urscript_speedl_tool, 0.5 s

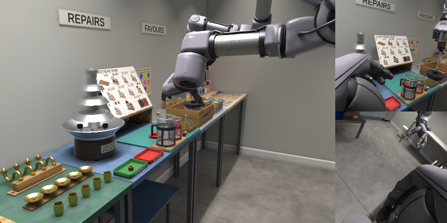R 132 113 1325, 0 100 0, -14 0 -99, 18, tips 17 28 124, 22 63 125, 5 60 125, -12 43 56, -28 40 51. L 67 151 865, 38 68 63, 68 25 -68, 96, tips 15 11 123, 26 -103 125, 5 -104 125, -16 -104 122, -40 -101 104. Base. Camera 513, 0 23 97, 100 -1 0

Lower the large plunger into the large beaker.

speedl(in_tool([-0.054, 0.055, -0.054, -0.12, -0.05, 0.10]), a=5) # right
rq_move(245) # right
set_thumb([-0.004, 0.001, -0.001]) # right
set_index([0.000, 0.000, 0.000]) # right
set_middle([0.000, 0.000, 0.000]) # right
set_ring([0.000, 0.000, 0.000]) # right
set_little([0.000, 0.000, 0.000]) # right
speedl(in_tool([-0.005, -0.072, 0.004, -0.21, 0.51, -0.25]), a=5) # left
rq_move(0) # left
set_thumb([0.000, 0.000, 0.000]) # left
set_index([0.000, 0.000, 0.000]) # left
set_middle([0.000, 0.000, 0.000]) # left
set_ring([0.000, 0.000, 0.000]) # left
set_little([0.000, 0.000, 0.000]) # left
set_base([0.000, 0.000, 0.000])
